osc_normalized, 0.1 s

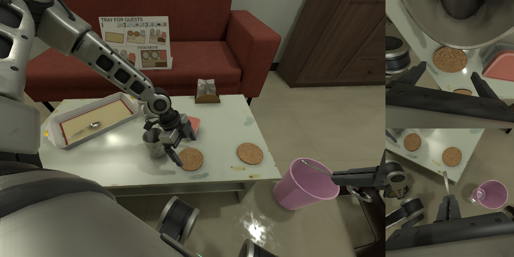R 391 -191 176, 15 42 -89, 94 -34 0, 4. L 362 198 54, 3 -37 -93, 100 10 0, 108. Base. Head 28 48. Camera 109 37 500, 59 32 -74, 47 -88 0

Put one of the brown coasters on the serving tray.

[0.000, 0.000, 0.000, 0.000, 0.000, 0.000, 1.00, 0.007, -0.019, -0.047, -0.007, -0.001, 0.027, -0.97, 0.000, 0.000, 0.000, 0.000, 0.000]
